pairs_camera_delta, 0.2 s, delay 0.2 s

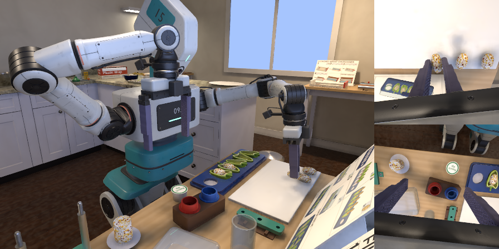R -52 38 679, 1 96 30, 67 -22 71, 128. L 356 157 824, 12 96 24, 50 -26 82, 24. Base. Camera 466, -1 -96 -29

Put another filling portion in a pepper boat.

R: position x=+0 y=+0 z=+0 | L: position x=-73 y=-36 z=+70 rotation rx=-0.1 ry=+5.3 rz=+1.9 grip=-2 | base forward=+0 left=+0 turn_left=+0.0
